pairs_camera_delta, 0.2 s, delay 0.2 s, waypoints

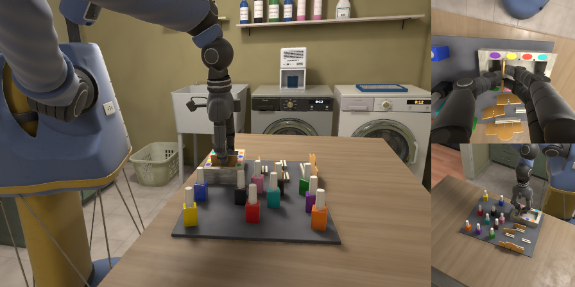R 22 33 856, 7 93 37, 14 -38 91, 0, tips 0 -11 175, 15 8 177, -15 9 177. Base. Camera 348, -3 -96 -29

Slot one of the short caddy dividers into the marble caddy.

position x=+1 y=+12 z=+4 rotation rx=+0.5 ry=-0.4 rz=-0.4 thumb thumb_x=+0 thumb_y=+19 thumb_z=-10 index index_x=+0 index_y=-14 index_z=-7 middle middle_x=+0 middle_y=-14 middle_z=-6 | base forward=+0 left=+1 turn_left=+0.0
